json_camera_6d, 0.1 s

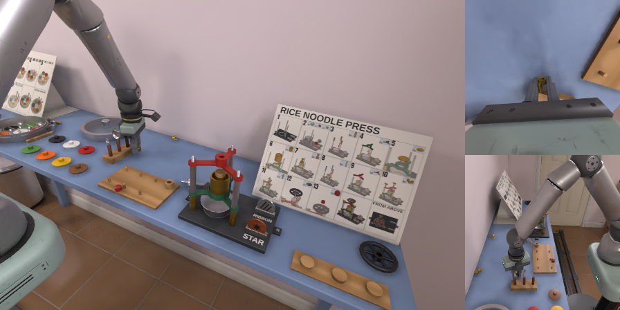R -362 -19 877, -9 86 51, -1 51 -86, 15. Base. Camera 490, 9 -85 -51
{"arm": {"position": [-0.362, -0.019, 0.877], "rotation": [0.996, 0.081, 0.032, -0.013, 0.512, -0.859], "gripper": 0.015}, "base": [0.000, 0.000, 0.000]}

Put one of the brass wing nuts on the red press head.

{"arm": {"position": [-0.346, -0.041, 0.855], "rotation": [0.996, 0.002, 0.094, 0.082, 0.478, -0.875], "gripper": 0.000}, "base": [0.000, 0.000, 0.000]}
